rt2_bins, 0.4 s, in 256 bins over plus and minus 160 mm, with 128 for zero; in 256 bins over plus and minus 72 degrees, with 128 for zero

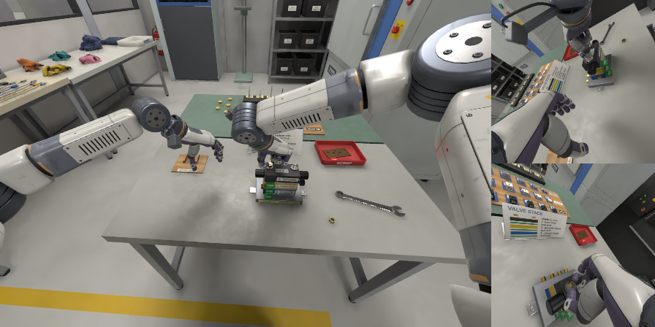R 557 -102 125, 0 1 -100, 53 -85 -1, 5, tips 17 32 107, 18 60 109, 7 44 67, -10 42 59, -22 41 54. L 576 103 129, 0 0 -100, -49 87 -1, 71, tips 15 -4 125, 21 -89 126, 4 -89 126, -12 -90 122, -28 -92 108. Base. Head -2 43. Camera 132 -3 533, 73 -3 -68, -4 -100 0

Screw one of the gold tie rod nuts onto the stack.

0 127 130 128 128 128 57 249 128 127 127 128 129 129 128 128 129 128 127 129 128 128 128 128 128 128 128 128 128 66 128 128 128 128 128 128 128 128 128 128 128 128 128 128 128 128 128 128 128 128
